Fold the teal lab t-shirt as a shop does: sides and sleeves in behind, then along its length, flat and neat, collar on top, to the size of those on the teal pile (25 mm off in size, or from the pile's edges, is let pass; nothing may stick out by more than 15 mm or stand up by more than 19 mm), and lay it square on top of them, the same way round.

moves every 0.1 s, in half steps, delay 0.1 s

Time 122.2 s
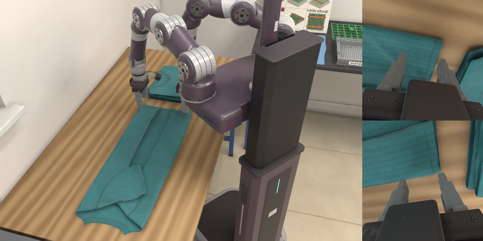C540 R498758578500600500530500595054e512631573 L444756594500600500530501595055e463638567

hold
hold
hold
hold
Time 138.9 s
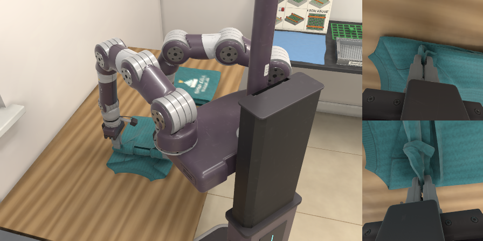C540 R475764506500600500529500596008e491637504 L422761522500600500529500596007e439639502

hold
R502498499500500500540 L502498499498500499540
R501496498502500501540 L502496499500500500540
R500494500502500501540 L502494499499500502540
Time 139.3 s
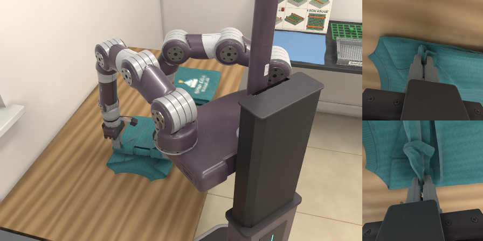C540 R474763506500600500529500596025e491637504 L422761522500600500529500596034e439639502

R500492500500502500534 L504492499499500502528
R502492501 L504492501500500500500
R500490500 L504490501
R500490500 L504490499
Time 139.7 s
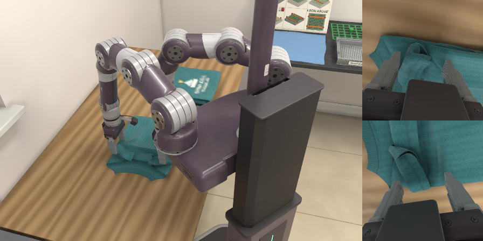C540 R474762506500600500529500596075e491635504 L422760522500600500529500596075e440638502

R500492500 L504492499
R500494500 L504492499
hold
R502496501
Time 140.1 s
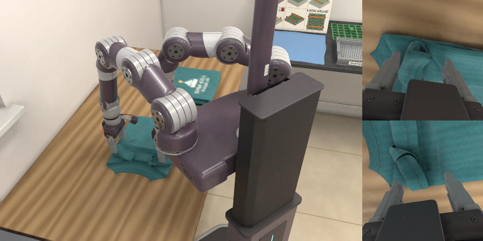C540 R474761506500600500529500596075e492634504 L423759522500600500529500596075e440637502

hold
hold
R499510502 L509510498
R495522505 L513520499
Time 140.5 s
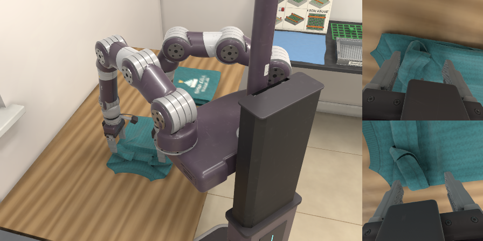C540 R473761507500600500529500596075e492635504 L423759522500600500529500596075e440638502

R493524504 L515522500
R493522502500500500500 L513520497
R494516500 L509516496
R493510496 L504510493
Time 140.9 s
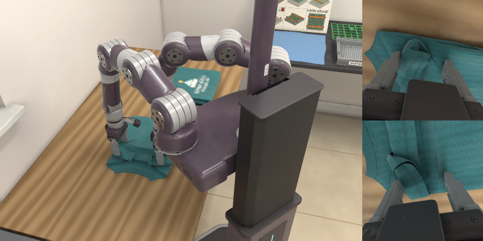C540 R472766507500600500529500596075e490641505 L425764521500600499529501596075e440642504

R494506484 L499504483
R493502473 L495502474
R495502467 L492500469
R495502465 L493500465
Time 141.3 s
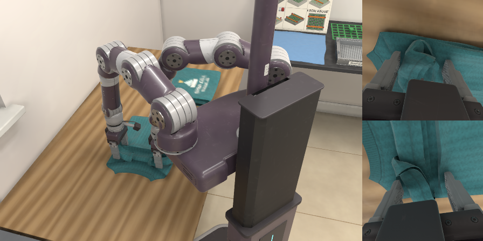C540 R470768504500600500529500596075e490642502 L425766518500600500529500596075e439642502

R495500467 L493500467
R494500469 L492500471
R494500471 L495500472
R493500473 L495500474
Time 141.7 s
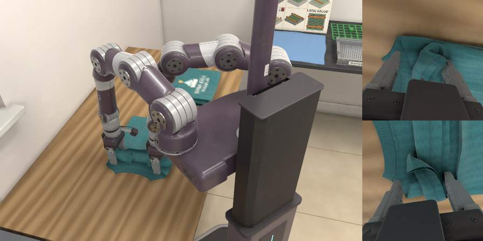C540 R468768497500600501529499596075e489643497 L422766511500600500529500596075e436642498

R495498474 L495500474
R495498474 L495498474
R494498478 L494498478
R497498481 L495498480
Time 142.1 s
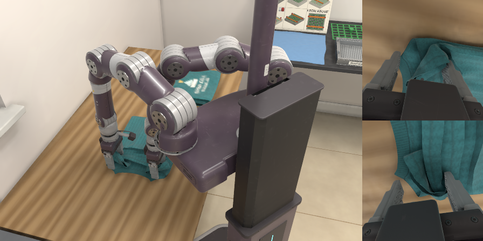C540 R466768492500600501529499596075e489644492 L421766506500600500529500596075e433641495

R499498487 L499498489500500500500
L501498496
L502498499
hold
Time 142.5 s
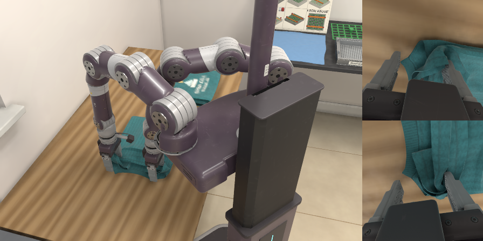C540 R465768489500600501529499596075e489644490 L420766503500600500529500596075e431641494

hold
hold
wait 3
R502504499 L502502499
R502508499 L501506496
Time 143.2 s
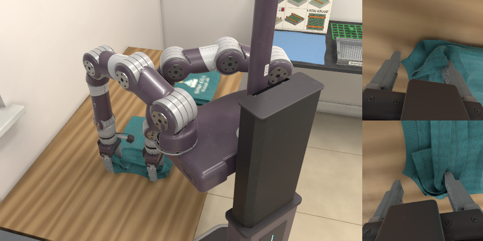C540 R465768489500600500529500596075e489644490 L420766503500600500529500596075e431641494

R501506496498500499500 L499504496
R500502494 L500502494
R500500492 L500500492
R499500489 L499498489
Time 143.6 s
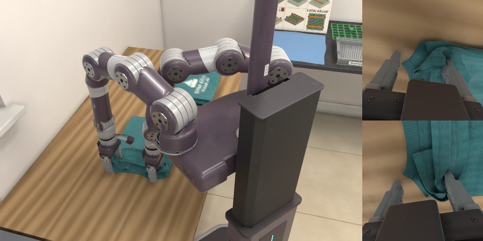C540 R465770488501600500529500596075e489645490 L420768502500600500529500596075e431642493

R497500487 L497498487
R498498485 L498498485
R499498483 L498498485
R498498485 L498498485
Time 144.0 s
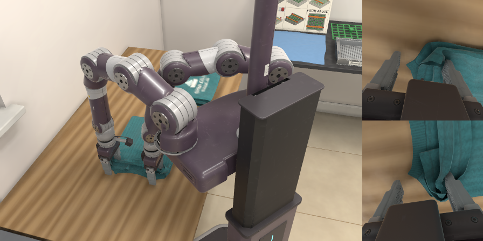C540 R464770485500600500529500596075e489646487 L419768499500600500529500596075e429642491

R500500492
hold
R502498499 L502498499
hold
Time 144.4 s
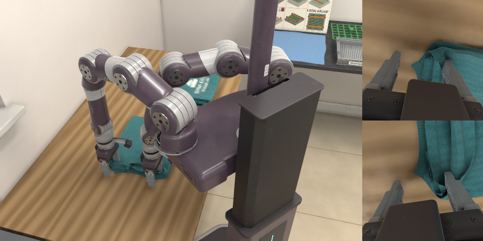C540 R464770484501600500529500596075e489646487 L418768498500600500529500596075e429642490

hold
hold
hold
R502486501 L501498498
R502474501 L501500496
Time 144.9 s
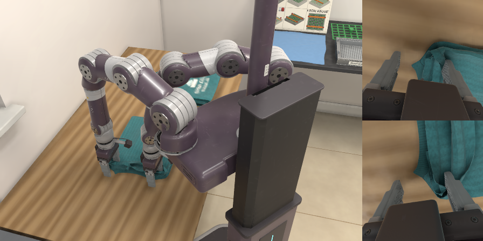C540 R464770484500600500529500596075e489646487 L418768498500600500529500596075e429642490

R502472499 L502500494
R502476499502498501500 L500498494
R503484505 L500498494
R504494514 L500498494
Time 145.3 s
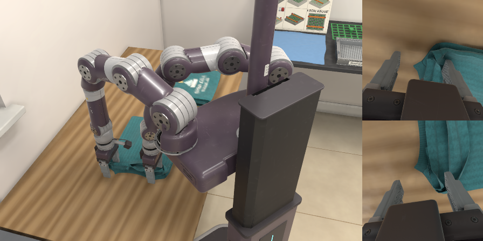C540 R464764484500600500528500596075e490641487 L418768496500600500529500596075e428642489

R508498525 L502498494
R507498533 L501498496
R510498540 L501498496
R510498540 L499498496
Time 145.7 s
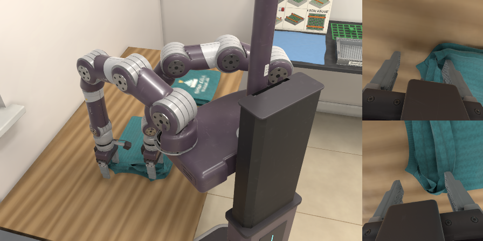C540 R465764491500600500528500596075e490640492 L418768495500600500529500596075e428642489

R507498535 L500498494
R505500526 L500498492
R504508516 L500498492
R502514509 L499498489
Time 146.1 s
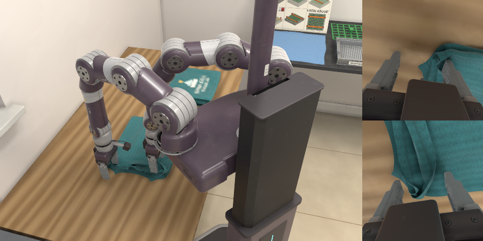C540 R466765497500600500528500596075e490640496 L417768494500600500529500596075e427642487

R498520506 L497498489
R497522503499500502500 L499498489
R502516501
hold
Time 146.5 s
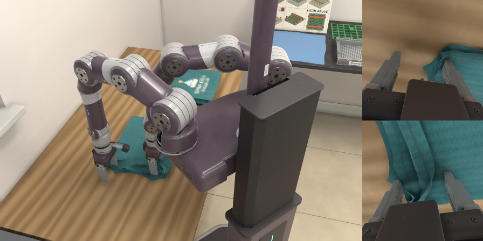C540 R465769498500600500528500596075e489645497 L417768492500600500529500596075e426642486

L502498499
hold
hold
R500498494 L502486499
R497500487 L502474499
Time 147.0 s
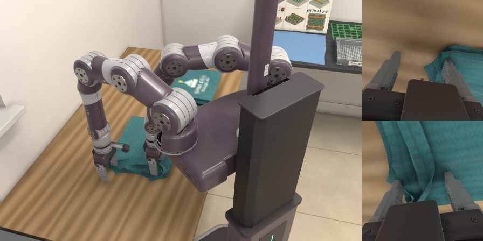C540 R465769498500600500528500596075e489645497 L417768492500600500529500596075e426642486

R497500482500502500500 L502470499502500501500
R497498481 L502474501
R497498481 L503482503
R495498482500500500500 L506490508
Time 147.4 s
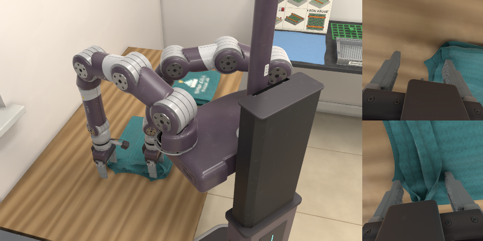C540 R464770494500600500529500596075e489645494 L417762492499600501529500596075e427636485

R495498482 L508494517
R499498483 L511496526
R499498483 L514496533
R497498481 L516496538
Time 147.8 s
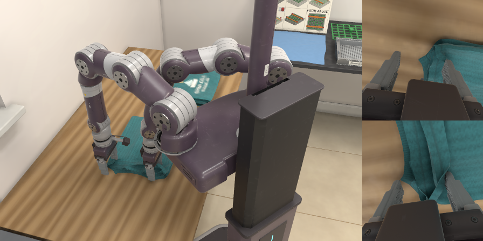C540 R463770490500600500529500596075e489646491 L418761496500600501529499596075e429636489

R497498481 L517498536
R497500481 L516498533
R498500479 L513498527
R496498478 L514502518
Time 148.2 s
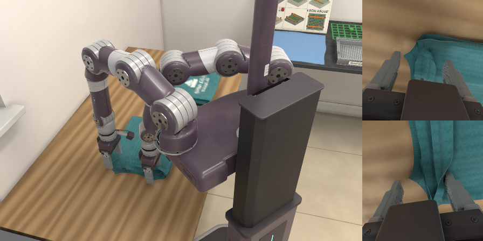C540 R462770486500600500529500596075e489647488 L421761504500600500529500596075e433636494

R494496476 L513510514
R495498474 L509518511
R494498476 L508524508
R496498478 L507522504
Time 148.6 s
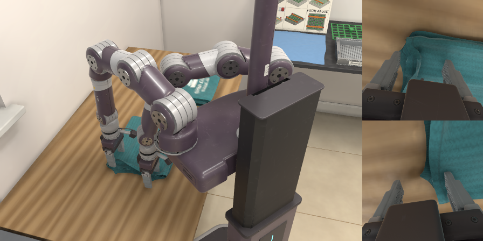C540 R460770482500600500529500596075e489647485 L423764507500600500529500596075e434639496

R497498487 L506512502
hold
hold
hold
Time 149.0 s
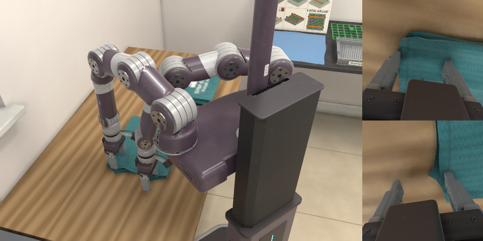C540 R459770479500600500529500596075e489648483 L424767507500600501529499596075e434642497

R503474503 L498474499
R502452507 L495452503
R500452515500502500500 L496454507498502499500
R499466525500506500500 L495468509498506499500
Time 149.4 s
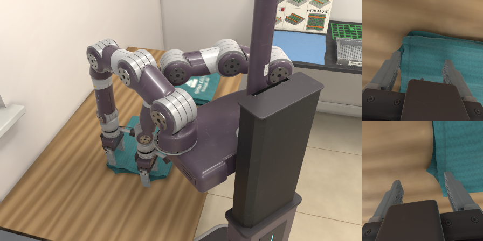C540 R459763480500600500530500596075e490643484 L423761508500600501529499596075e435637496

R497478539500510500500 L492480523500508500500
R498488553500512500500 L491488539500512500500
R497492570500514500500 L492490560498514499500
R495492584500514500500 L491492576499514502500
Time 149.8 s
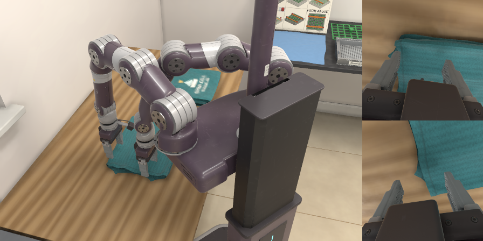C540 R458759490500600500537500593075e490638490 L421757514500600500536500593075e436634497

R496494595500514500500 L491492591501514502500
R496494603500514500500 L490494601500514500500
R497496609502512501500 L491496607500514500500
R497498607502512501500 L493496606502512501500
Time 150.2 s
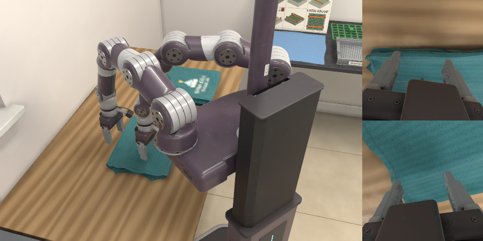C540 R457758511500600499547501588075e490638504 L418756535500600499546501589075e441639505

R496498595502510501500 L495496594502508501500
R497496578502508501500 L497498578502506501500
R500498544 L500498544502504501500
L501498513
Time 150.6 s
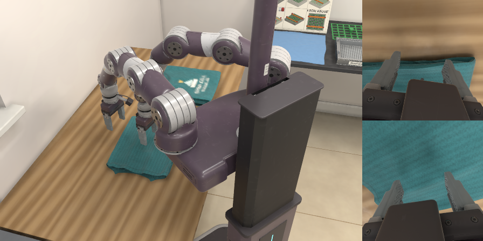C540 R456758531500600499553501585075e493641519 L417756555500600499552501585075e445653511

hold
hold
L502498499
hold
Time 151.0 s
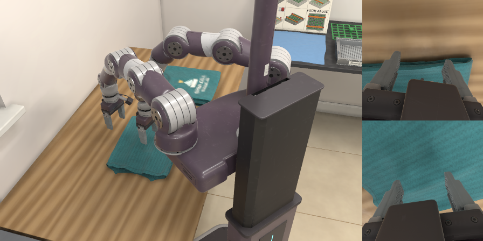C540 R456758530500600500553500585075e493641519 L417756555500600500552500585075e445653511

R502498501 B498496505
B493486517
B487473534
B482461548
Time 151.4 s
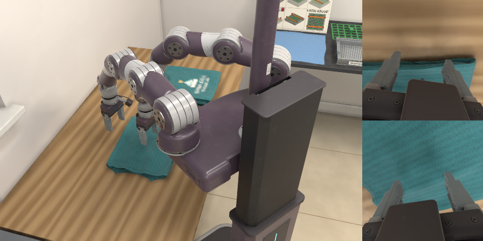C540 R458759527500600500548500588075e496640517 L417757549500600500547500588075e449653507

B479453556
B478452557
B480456552
B485466540
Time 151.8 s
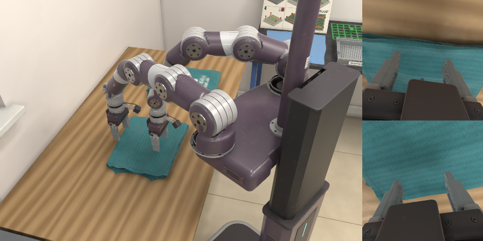C540 R470758518500600500535500594075e505640515 L426755534500600500534500594075e460653498

B491481524
hold
hold
hold
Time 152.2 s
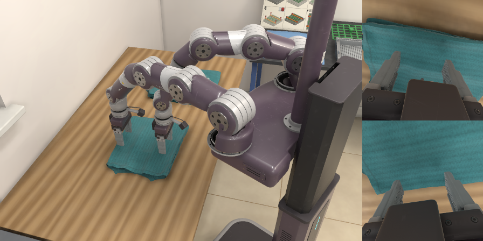C540 R473758516500600500529500596075e511641514 L429756529500600500528500596075e467654494

hold
hold
hold
hold
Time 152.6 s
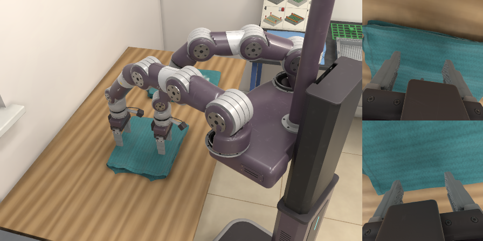C540 R473758515500600500529500596075e511640513 L428756529500600500528500596075e467653494

hold
hold
hold
R504506499 L504504499
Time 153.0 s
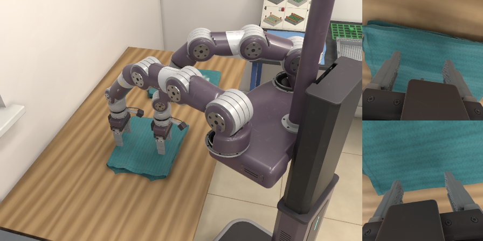C540 R473758515500600500529500596075e511641513 L428756529500600500528500596075e467653494

R502514501 L504514499
R502522501 L502522499
R502528501 L502526499
R501528498 L504528499
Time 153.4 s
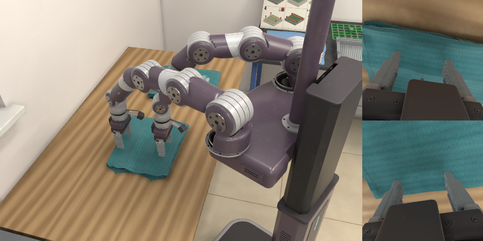C540 R473763515500600500529500596075e510645513 L428761529500600500528500596075e467658494

R502526499 L504528499
R502524499 L502522499
R502518501 L502518499
R502508501 L504508499502502501500
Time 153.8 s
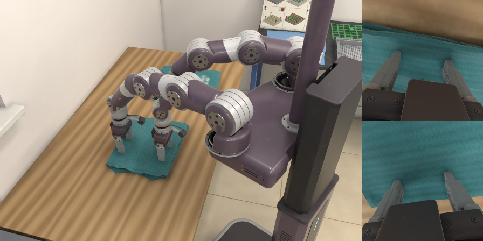C540 R473769515500600500529500596075e510651513 L429767528500600500528500596075e468664493

hold
L502498499
hold
hold
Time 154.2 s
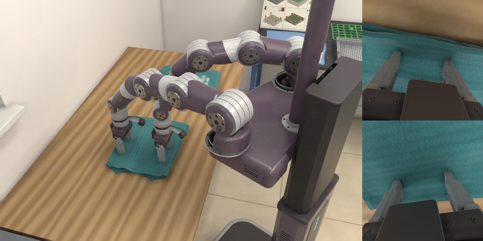C540 R473769515500600500529500596075e510651513 L429767528500600500529500596075e468664493

R502500501
R502502501 L502500501
R504502499 L504502501
R504502499 L504502499
R502502501 L502500499
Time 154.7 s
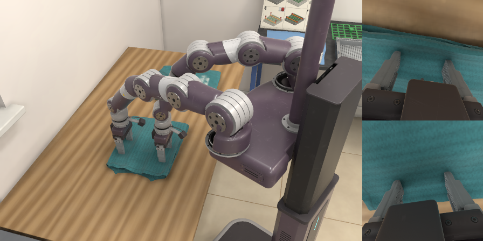C540 R473770515500600500529500596075e510652513 L429768528500600500529500596075e468665493

R502502501 L502500499
R502502501
L502500499
hold
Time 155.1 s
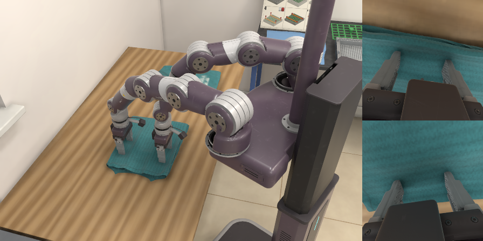C540 R473770515500600500529500596075e510652513 L429768528500600500529500596075e468665493

R502500499 L502500499
R502502499
L504500499
hold
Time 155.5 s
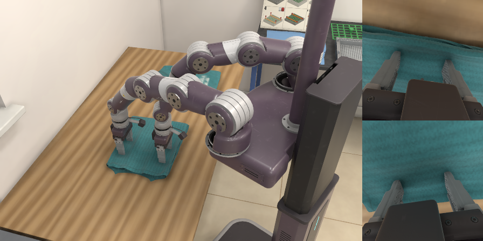C540 R473771515500600500529500596075e510653513 L429768528500600501529499596075e468666493

hold
L502500499
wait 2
R504500501500498500500
R508500500500494500500 L507500491500494500500
R515502498500490500500 L511500482500490500500
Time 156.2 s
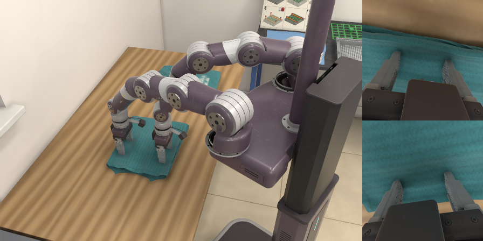C540 R473771515500600500528500596075e510652513 L429768528500600501528499596075e468666493

R519502497500488500500 L515500475498486501497
R524500496500486500500 L516500471498484499490
R528502497500482500500 L519500468500482500505
R527502499500480500500 L522500467500482500509
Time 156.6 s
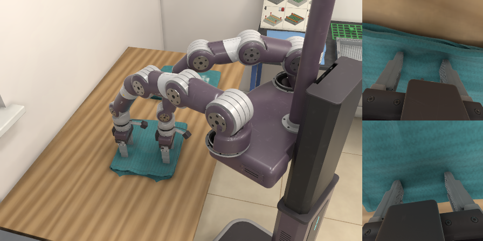C540 R477771515499600501516500599075e510650513 L432769522500600501516499599070e467659492

R529502500498480499500 L526502466498480499500
R533502501498480499500 L528502466498478499500
R532502503501478498500 L530500467498478499500
R530502504501478498500 L530500467498480499500
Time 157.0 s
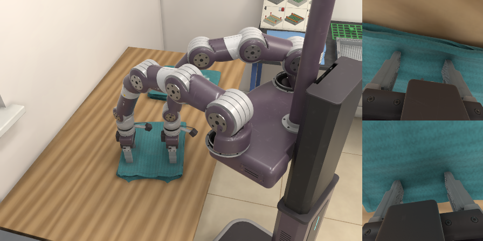C540 R483771515499600500500500600075e511648513 L437769515499600501500499600075e466653491

R530502504500480500500 L529502469498480499500
R530502504500480500500 L530502473498480499500
R528502506501482498500 L530502475498482499500
R525504507501484498500 L527502476500484500500
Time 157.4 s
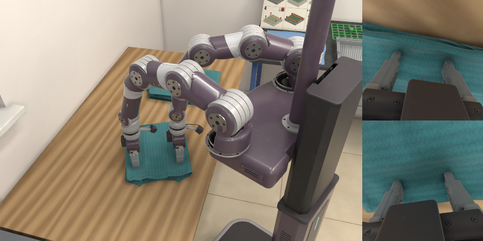C540 R488771516499600500485500599075e512646514 L443769509499600500485500599075e467649490

R523502506500486500500 L526502480501486498500
R519502505498488499500 L523502486499488498500
R513502504 L515502492
R508502502501498498500 L507502496
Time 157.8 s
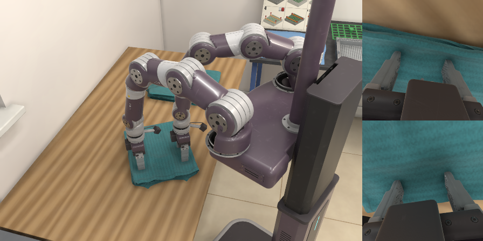C540 R491771516499600500477500597075e512645515 L446769506500600501477499597075e467647489

hold
hold
R506502500
R512502503500496500500 L512502493498496499500
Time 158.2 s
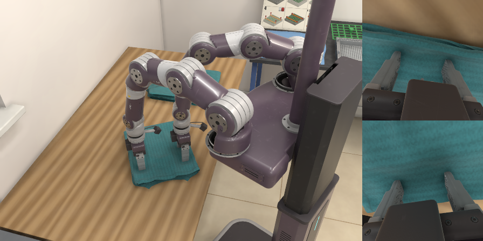C540 R491771516500600500477500597075e512645515 L446769506500600501477499597075e467647489

R517502505500490500500 L520502487498490499500
R521502506500486500500 L525502484500486500500
R521502508501486498500 L529502485500486500500
R524502511499484498500 L531502484498484499500
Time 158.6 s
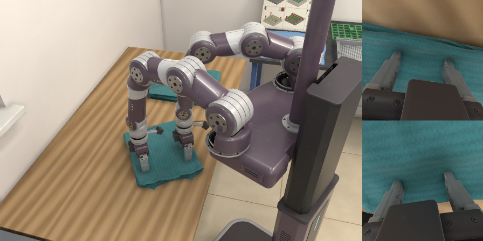C540 R494771517499600500469499595075e512644516 L450769503499600501469499595075e467646489

R526502511499482498500 L534502482498482499500
R525504513500480500500 L538502482498480499500
R527504514500480500500 L542502483499480498500
R529502516501478498500 L544502483501480498500
